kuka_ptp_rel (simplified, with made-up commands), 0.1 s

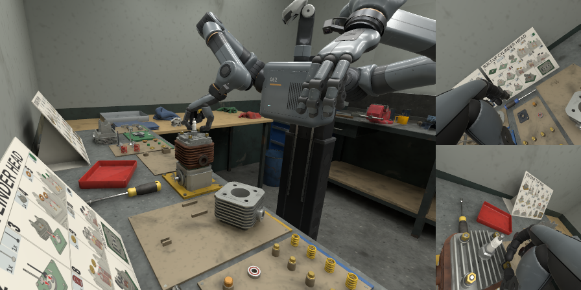R joints 126 46 -116 123 91 -81 146, 509 -76 178, 0 -1 -100, 60 -80 1, 3, tips 17 32 107, 25 59 109, 6 45 63, -14 43 56. L joints 24 103 -4 118 90 -70 36, 539 372 326, 0 0 -100, -100 0 0, 96, tips 17 13 122, 29 -106 123, 6 -107 125, -18 -107 121. Torso joints 671. Base. Camera 976 585 379, -62 -73 -29, -77 64 4

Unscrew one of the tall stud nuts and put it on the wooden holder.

R: PTP_REL {A1 -0.62, A2 -2.87, A3 0.88, A4 -5.19, A5 6.73, A6 -3.27, A7 6.40}
R: GRIP(6.8)
R: SET_index({index_x 0.1, index_y 1.5, index_z 0.0})
L: PTP_REL {A1 -0.40, A2 0.22, A3 0.36, A4 -0.06, A5 0.22, A6 0.16, A7 -0.09}
